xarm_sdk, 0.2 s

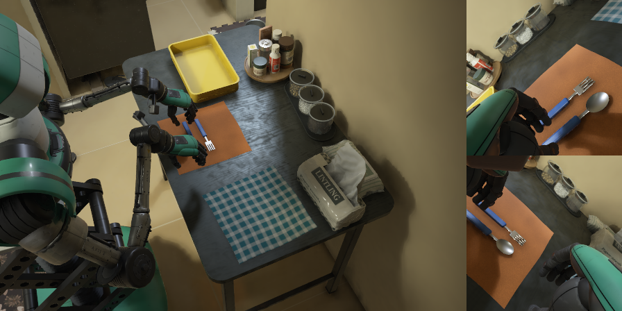R 421 28 78, 0 -1 -100, 99 15 0, 42, tips 15 18 124, 21 75 125, 4 76 125, -12 76 122, -28 78 109. L 464 209 54, 1 1 -100, -100 9 0, 23, tips 16 -27 125, 21 -66 125, 3 -65 125, -12 -63 122, -28 -64 110. Base. Camera 278 -775 1127, 21 58 -79, 93 -37 -2
right.set_servo_cartesian([420.7, 28.5, 77.6, 179.8, 0.4, 98.7])
right.set_gripper_position(373)
right.move_thumb(15.0, 18.4, 124.3)
right.move_index(21.0, 74.9, 125.4)
right.move_middle(4.1, 76.0, 124.9)
right.move_ring(-12.4, 76.1, 121.8)
right.move_little(-27.7, 78.2, 109.2)
left.set_servo_cartesian([463.9, 208.8, 54.1, -179.7, 0.5, -95.2])
left.set_gripper_position(208)
left.move_thumb(15.7, -27.2, 125.0)
left.move_index(21.2, -66.4, 125.4)
left.move_middle(3.5, -64.9, 125.4)
left.move_ring(-12.2, -62.6, 122.0)
left.move_little(-27.9, -63.6, 109.5)
base.move(0.0, 0.0, 0.0)

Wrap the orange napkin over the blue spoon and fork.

right.set_servo_cartesian([424.5, 45.4, 68.3, 179.7, 0.4, 98.7])
right.set_gripper_position(371)
right.move_thumb(15.3, 18.1, 124.0)
right.move_index(20.9, 75.0, 125.5)
right.move_middle(4.0, 76.3, 125.4)
right.move_ring(-12.4, 75.9, 121.7)
right.move_little(-27.6, 78.1, 109.2)
left.set_servo_cartesian([438.5, 251.8, 55.8, -179.7, 0.4, -97.2])
left.set_gripper_position(377)
left.move_thumb(14.7, -18.2, 124.0)
left.move_index(21.2, -75.4, 125.4)
left.move_middle(3.5, -75.6, 125.4)
left.move_ring(-12.2, -71.9, 121.2)
left.move_little(-27.6, -77.3, 109.4)
base.move(0.0, -0.1, 0.0)
